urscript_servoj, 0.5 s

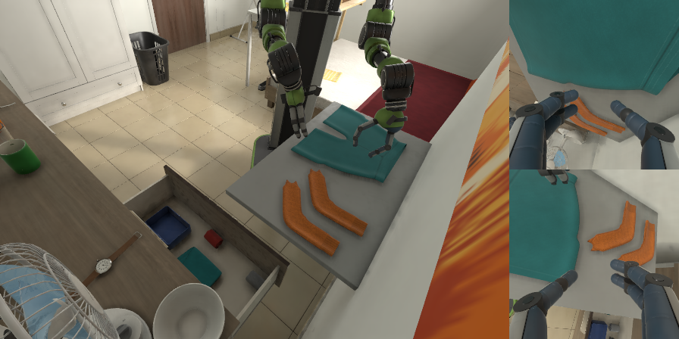R joints -7 22 76 28 -108 14, 636 -59 976, 44 35 -82, 89 -24 38, 47, tips 0 -32 146, 12 31 147, -12 31 147. L joints -3 14 82 -15 -66 -101, 653 159 944, 28 -43 -86, 47 84 -27, 46, tips 0 32 146, 12 -31 147, -12 -31 147. Torso joints 766. Base. Camera 1318 -200 1487, -68 -1 -73, -8 99 7
servoj([-0.1272, 0.3870, 1.3299, 0.4937, -1.8773, 0.2512]) # right
rq_move(161) # right
set_thumb([0.000, -0.032, 0.146]) # right
set_index([0.012, 0.031, 0.147]) # right
set_middle([-0.012, 0.031, 0.147]) # right
servoj([-0.0535, 0.2518, 1.4327, -0.2632, -1.1467, -1.7611]) # left
rq_move(162) # left
set_thumb([0.000, 0.032, 0.146]) # left
set_index([0.012, -0.031, 0.147]) # left
set_middle([-0.012, -0.031, 0.147]) # left
set_torso([0.766])
set_base([0.000, 0.000, 0.0000])

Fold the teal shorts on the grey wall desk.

servoj([-0.1823, 0.4842, 1.1090, 0.5339, -1.8836, 0.6615]) # right
rq_move(162) # right
set_thumb([0.000, -0.032, 0.145]) # right
servoj([-0.0796, 0.4106, 1.1966, -0.4587, -1.1541, -1.8876]) # left
rq_move(163) # left
set_thumb([0.000, 0.033, 0.146]) # left
set_base([0.000, 0.000, 0.0003])
